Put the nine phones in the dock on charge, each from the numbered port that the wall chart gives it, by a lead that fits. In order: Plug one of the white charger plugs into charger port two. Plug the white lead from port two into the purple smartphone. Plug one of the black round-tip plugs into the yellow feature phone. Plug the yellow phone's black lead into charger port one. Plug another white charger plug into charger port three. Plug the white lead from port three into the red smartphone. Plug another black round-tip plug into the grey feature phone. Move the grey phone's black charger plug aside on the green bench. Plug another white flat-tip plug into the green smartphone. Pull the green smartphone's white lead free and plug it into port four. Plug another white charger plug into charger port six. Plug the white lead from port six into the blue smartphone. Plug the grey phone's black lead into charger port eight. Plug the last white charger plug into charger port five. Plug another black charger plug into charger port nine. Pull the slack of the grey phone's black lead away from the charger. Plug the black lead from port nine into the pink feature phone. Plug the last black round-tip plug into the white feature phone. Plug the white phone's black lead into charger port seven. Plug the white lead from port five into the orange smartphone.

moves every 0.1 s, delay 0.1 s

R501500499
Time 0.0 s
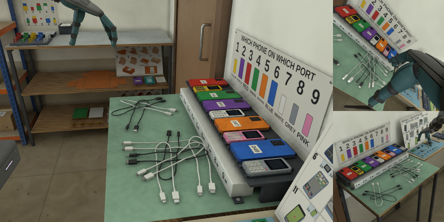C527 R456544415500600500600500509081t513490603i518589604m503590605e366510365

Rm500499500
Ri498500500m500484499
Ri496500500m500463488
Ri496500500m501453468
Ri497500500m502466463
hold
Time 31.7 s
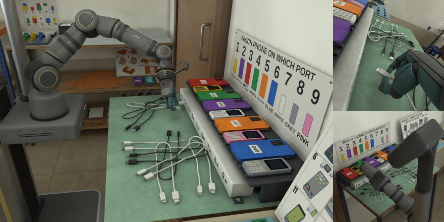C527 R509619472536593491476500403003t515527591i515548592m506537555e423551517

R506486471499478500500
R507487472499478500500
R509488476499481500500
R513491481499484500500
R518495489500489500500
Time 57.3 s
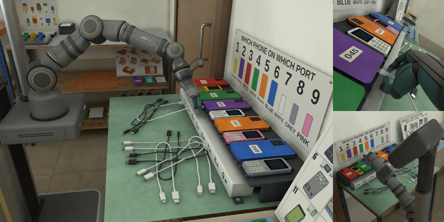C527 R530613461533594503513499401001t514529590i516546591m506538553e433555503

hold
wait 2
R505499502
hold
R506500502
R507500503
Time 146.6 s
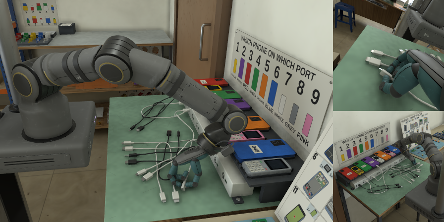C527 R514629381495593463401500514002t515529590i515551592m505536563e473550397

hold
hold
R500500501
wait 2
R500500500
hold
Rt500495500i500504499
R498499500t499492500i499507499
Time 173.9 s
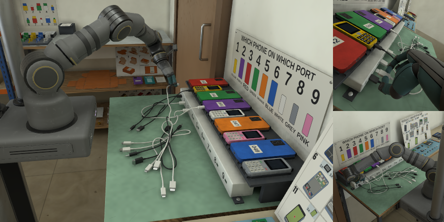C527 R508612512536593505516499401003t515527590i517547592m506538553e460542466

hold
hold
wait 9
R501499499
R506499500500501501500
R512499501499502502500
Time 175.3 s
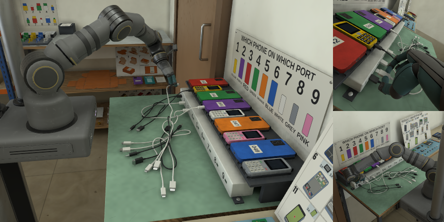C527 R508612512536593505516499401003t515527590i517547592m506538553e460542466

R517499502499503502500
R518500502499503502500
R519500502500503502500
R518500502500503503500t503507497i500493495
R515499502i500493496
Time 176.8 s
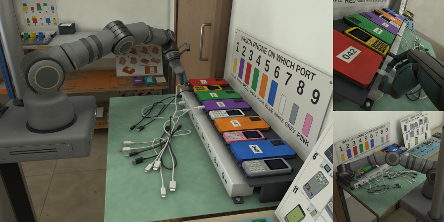C527 R519612514531595502510498401003t516527590i516547592m506538553e460555473

Rt503514493
hold
Rt503518490i503483488
Rt504523485i505479483
R503499499
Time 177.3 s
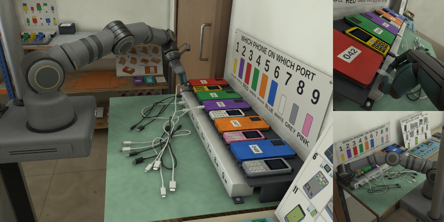C527 R519612514531595502510498401003t516527591i516547592m506538553e460554473

Rt504524484i505478482
R504500499
R505500499
hold
R506500499
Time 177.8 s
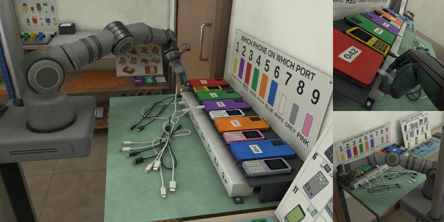C527 R519612514531595502510498401003t516527591i515547592m506538553e460555473

hold
R505500498
R505500498
hold
hold
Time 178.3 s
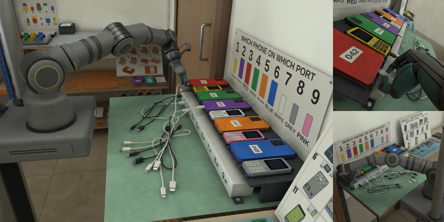C527 R520612514531595502511498401003t516527591i515547592m506538553e460556473

hold
hold
hold
R505500498
R506500498
R507500498
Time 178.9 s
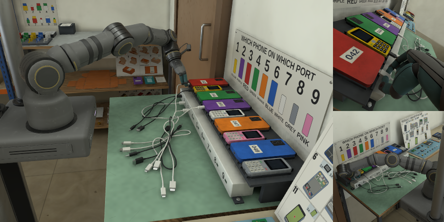C527 R520612514531595502510498401003t515528591i515547592m506538553e460556473

R506500498
R506500498
hold
R507500499
hold
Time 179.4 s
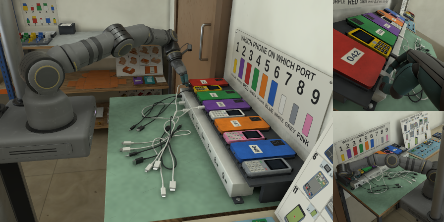C527 R521612514531595502511498401003t514528591i515548593m506538553e459557474

hold
R505500498
hold
hold
R505500498
Rt505520488i505480484
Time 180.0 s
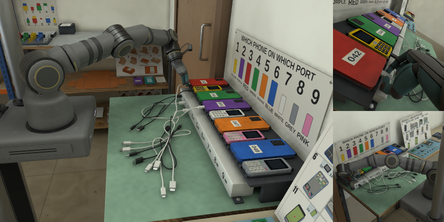C527 R521612514531595502510498401002t513528591i515548593m506538553e459558474

Rt505518490i504482486
Rt505516491i504483487
R505500499t505515492i504484488
R504499499t505514493i504485489
R502499499t505513494i503486490
R499499499
R498499499t504512494i503487491
R497499499
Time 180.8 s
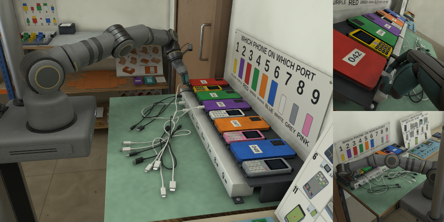C527 R521612514532595502510498401003t514527591i516547593m506538553e459557474

Rt503512495
Ri503488492
hold
Rt502510495i502489493
R500499499500501500500t502511495
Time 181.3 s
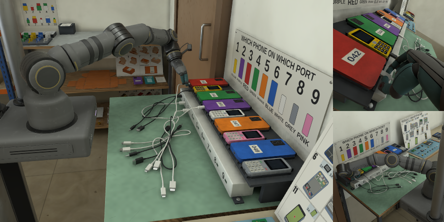C527 R521612514531595502510498401003t515527591i515547592m506538553e459556474

Rt502510496
Rt501506498i499492495m500500499
R500499499t501507497i499491494
Ri499492495
Rt501506497i500494496
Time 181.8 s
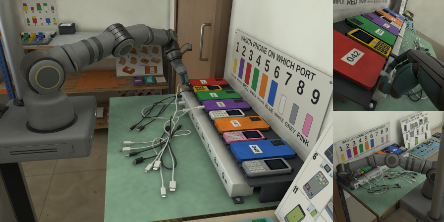C527 R521612514531595501510498400003t516527591i517547592m506538552e459557474

hold
Rt501507497
Rt501505498i501495497
Rt500502499i500498499
Rt500499500i500501500
Rt500498500
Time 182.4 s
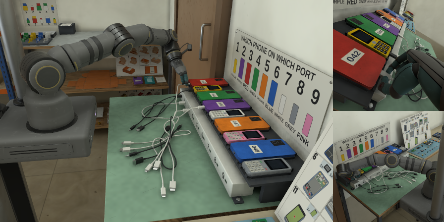C527 R521612514531595501510498400004t515526591i515547592m506538552e459557474

Rt500498500i500502500
Rt500497500i499502500
Rt500495500i499507499m500500502
Rt499493500i499510499m500499505
Rt499497499m500500506
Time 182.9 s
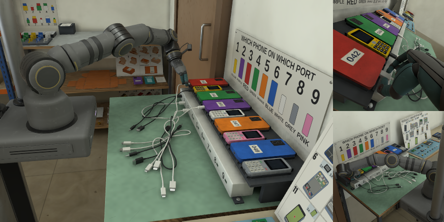C527 R521612514532595501510498400012t515521591i515553592m506538553e459557474

Rm500500505
Ri500501500m500500505
Rm500499504
R499497499
R496486499
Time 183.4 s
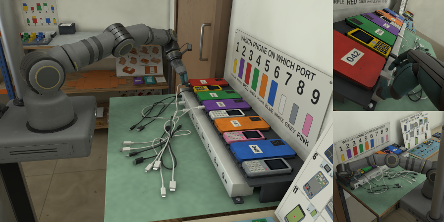C527 R521612514532595501509498400016t514520590i514559592m506537561e459557474

R491473497
R484462489
R478459478501499499500
R475468462
R472479448501499498500
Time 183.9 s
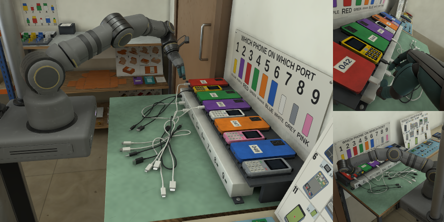C527 R516600510532595502510499401016t514520590i514559592m506536562e460540465

R471490439500500498500
R471495435500500497500
R471497434500500497500
R471498433501500498500
R472502433500501499500
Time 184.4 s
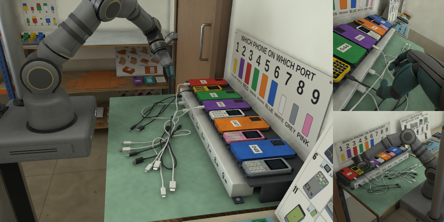C527 R504596487537593504512500401016t514520590i514559592m506536562e451519444

R474507434500503500500
R476510434500505500500
R477512434500506501500
R477512434500506501500
R478512436499506501500
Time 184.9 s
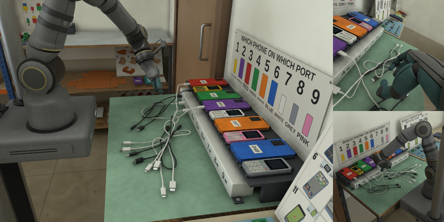C527 R494599460538592503507500400016t514520590i514559592m506536562e433508435

R480511442499505501500
R483509451499504501500
R488506467500503500500
hold
R498501494500501500500
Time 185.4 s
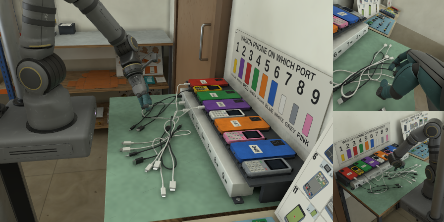C527 R487603440538593501502500400016t514520590i514559592m506536562e421505434

hold
R501500499
hold
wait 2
R502500500
hold
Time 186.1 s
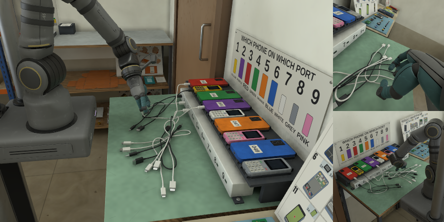C527 R487603439538593500501500400016t514520590i514559592m506536562e421505434

hold
hold
hold
R500500497500507500500t500503500i500498500
R499500495500514500500i501497499
R499501494500521500500t500501500i500498500
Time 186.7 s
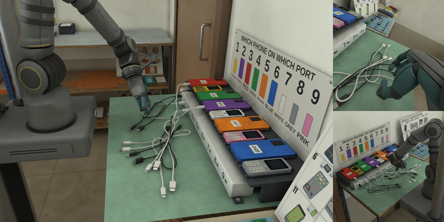C527 R487603439538593499497500400014t514521590i514558592m506536562e424505434

R500501493500523500500t500501500i500498500
R500501493500525500500t500505498i500495498m500500498
R500501492500525500500t500501500i500499500m500500501
R500501492500525501500t500503499i500496499m499500500
R499502492500525501500t500499501i500501501m500500501
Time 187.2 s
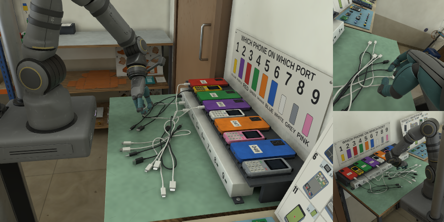C527 R487604435535593487465500406009t514524589i515554591m506536562e434508432

R499502492500525500500
R500502492500525500500
R500501493500525500500
R500501492500525500500
R500501492500525500500
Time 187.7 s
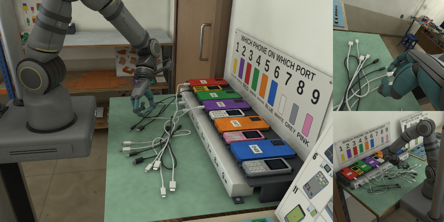C527 R486604432529593476434500424009t514524590i515555591m506536562e441511430

R499501492500525500500
R499501492500525500500
R500501492500525500500
R500501492500525501500
R500502492500525501500
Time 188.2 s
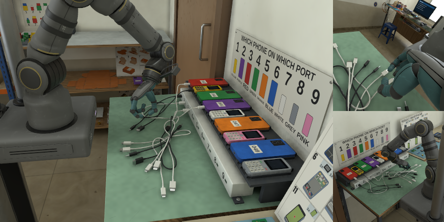C527 R485605429518593467412501452009t514524590i515555591m506536562e447514428

R500501492500526500500
R500501492500526500500
R500501492500525500500
R500502492500525500500
R500502491500525500500
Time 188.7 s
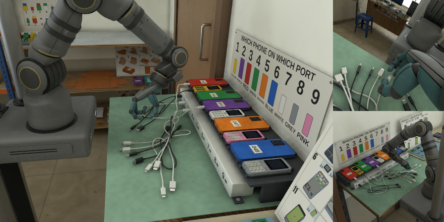C527 R485605426505593463401500486009t514524590i515555591m506536562e451517425

R500502492500525500500
R500503492500525500500
R500505493500525500500e506508483
R499508493500525500500e507511475
R500510493500525500500e506513468
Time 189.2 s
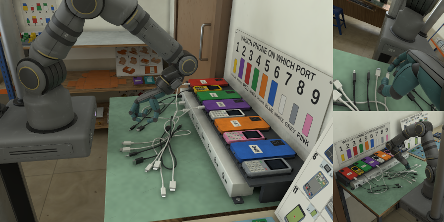C527 R484607423492593463402500522009t514524590i515555591m506536562e454520419

R500511494500525500500e505515466
R500512494500525500500e502515465
R500512494500525500500e500515466
R499511494501525500500e497515467
R499511494501525500500e495515467
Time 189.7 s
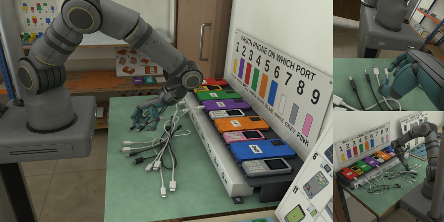C527 R484612420480592468416500554009t514524590i515555591m506536562e455526405

R499511494500525500500e493515468
R500511494500525500500e491514470
R500511494500525500500e490514472
R500511495500524500500e489512475
R500509495500521500500e489510478
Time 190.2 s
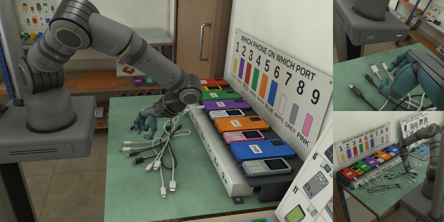C527 R483616418470593477440500580009t514524590i515555591m506536562e452532393

R500506497500514500500e492507485
hold
hold
hold
hold
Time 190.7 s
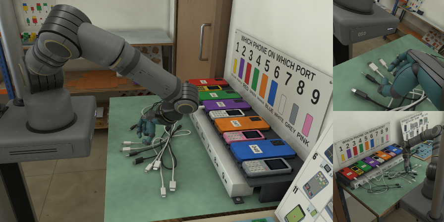C527 R483618417466593482453500589009t514524590i515555591m506536562e450534389

hold
R500500500
R499500500
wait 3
R498502499500505500500
R497505498500511500500e490503489
R495508496500517500500e485506483
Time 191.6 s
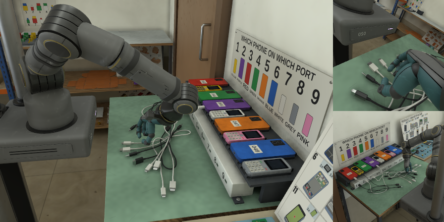C527 R482619417466592483456500590009t514524590i515555591m506536562e448533388

R494510495500521499500e481508479
R492511494500523500500e478507480
R492511495501523500500e476506481
R492511495501523500500e477506483
R493511495500521500500e478506484
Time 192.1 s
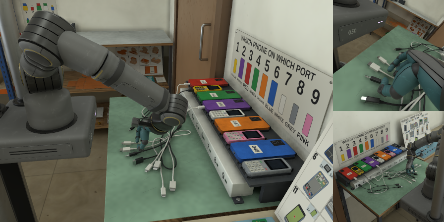C527 R479623416463593494484500599009t514524590i515555591m506536562e440536381

R495511496500517500500e482507486
R496512497500512500500e487509488
R498511495e491510490
R499510493e495512491
R500508492500498499500e497512493
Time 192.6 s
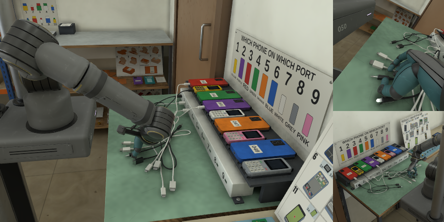C527 R477628414462593501503500600009t514524590i515555591m506536562e435540376

R500506492500496500500e499511494
R500503495500496500500e500508496
hold
R501500499
Rt500502500i500498500
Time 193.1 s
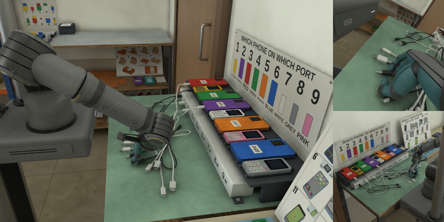C527 R477630412462593500500500600009t514524590i515555591m506536562e435543374

Rt500505500i500495500
hold
Ri500495500
Ri500495500
Rt500501500i500495500
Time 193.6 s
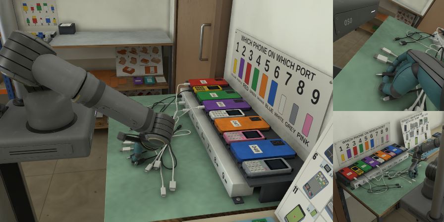C527 R477630412462593500500500600002t515528590i515549592m506536562e435543374

Rt500498500i500499500
Rt500501499i500498498m500500499
Rm500500497
Rt501504498i501496498
Rm500500497
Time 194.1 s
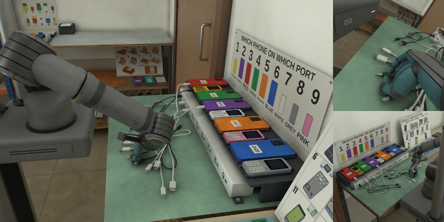C527 R477630412462593500500500600001t514528590i516547591m506536560e435543374

Ri500497499m500500497
Rt500502500i500499500
hold
hold
R497492503500497500500t501504498i501497498e496499499
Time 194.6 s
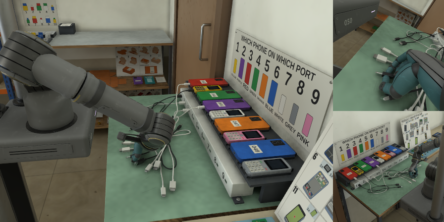C527 R477630412462593500500500600001t515528590i516547592m506536557e435543374

R494485507500493500500i501496498m500501498e493499498
R489481516500489500500t501505498i501495498m500500498e491503496
R485483524500487500500m500500498e492508494
R481488534500485500500m500500498e496510494
R479492540500484500500e505506499
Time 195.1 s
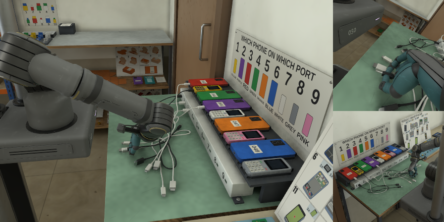C527 R473624417463593496488500599000t515529590i516546592m506537555e432545372

R478495545500483500500m500501499e513501504
R479496547500484500500e519498508
R480496548500484500500e524498511
R483495549500485500500
R485494550500485501500m500500499
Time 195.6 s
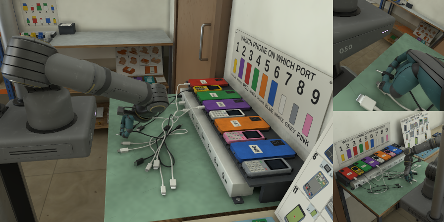C527 R465622435465593486465501594000t516529590i516546592m506538553e440544376

R488493551501486500500
R490492551501486500500e537512520
R492492552501486500500e539517522
R494492552501486500500e540516528
R496492552500486500500e540510535
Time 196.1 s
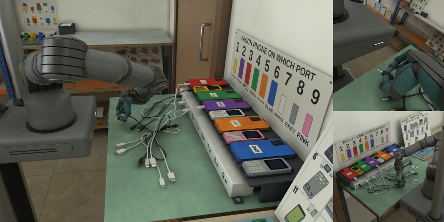C527 R461620454468593480448500586000t516529590i516546592m506538552e452546382

R499492552500486500500t500505498i501494497
R501491551500487500500t500507497i501493496
R502491551501487500500t500508497
R503491551501487500500t500509496i501492495
R503491548501487500500t500510495i501491494
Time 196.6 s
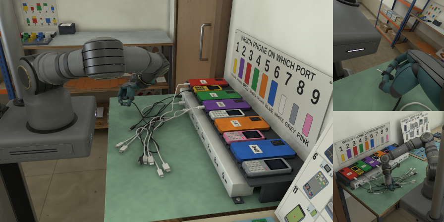C527 R460616477473593474431500572000t516530590i516546592m506538552e470550404

R503492543501489500500i501490494
R502495529t500511495i500489494
R501497515500496500500
hold
hold
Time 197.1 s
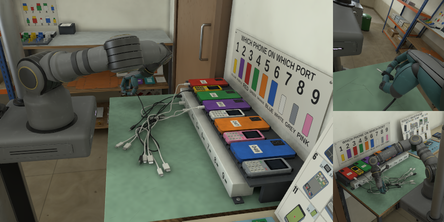C527 R461614490476593471423500564000t515530591i516545592m506538552e474552416

Rt501508496i501492495
Rt501505498i501495497
hold
hold
Rt499505497
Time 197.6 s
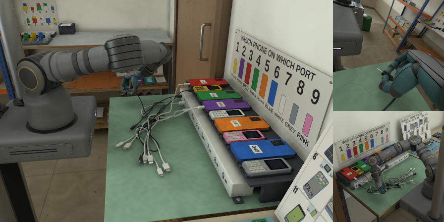C527 R461614490476593471423500563000t516529591i516545592m506538552e474552417

hold
hold
hold
R501495497501495500500
R501491494501489500500
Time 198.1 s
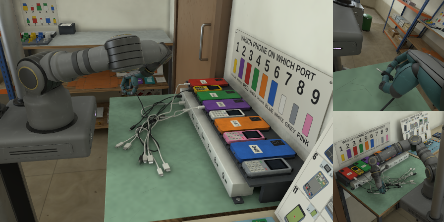C527 R461614490476593471422500563000t515529590i517545592m506538552e474552417

R501486491500482500500
R501484489500478500500
R502482488500476500500t500505498m500500501e502499512
R502482488500476500500
R502481488500476500500t500506498
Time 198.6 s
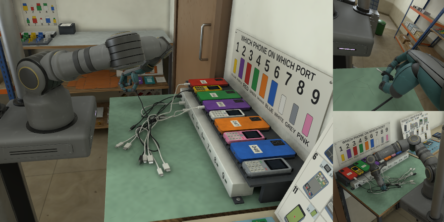C527 R462608486485593466409500541000t515529591i517545592m506538553e475551420

R502481488499476500500t500507497i500494496
R502482488499476500500
R502483488500475500500t500508496i501492495
R502485488500475500500t500507497i501493496m500500499
R502488488500475500500t501508496i502493495
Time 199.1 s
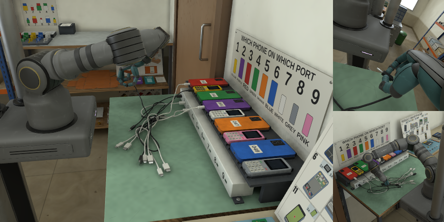C527 R463601481497593463400500508000t515529591i516545592m506538553e474548424

R502491489499476500500t500505498i501495497e500499508
R502494490499476500500i501496498
R502495490500476500500m500500501e498494507
R503496490500476500500e495486507
R502496490500476500500e492480507
